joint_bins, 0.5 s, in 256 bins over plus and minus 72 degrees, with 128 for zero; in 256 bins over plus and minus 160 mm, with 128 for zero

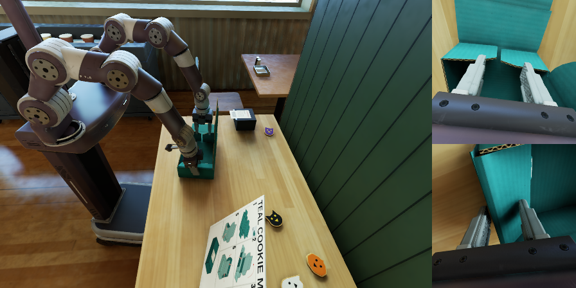R joints -8 34 53 68 28 16 -20, 486 -96 844, 16 15 -97, -5 99 15, 46. L joints -8 42 35 75 0 27 -83, 487 131 860, 2 0 -100, 100 -1 2, 55. Torso joints 763. Base. Camera 598 -668 1545, -4 72 -69, 100 9 3

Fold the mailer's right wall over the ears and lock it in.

121 154 80 171 116 94 145 123 128 128 128 128 128 128 128 152 128 128 128 128
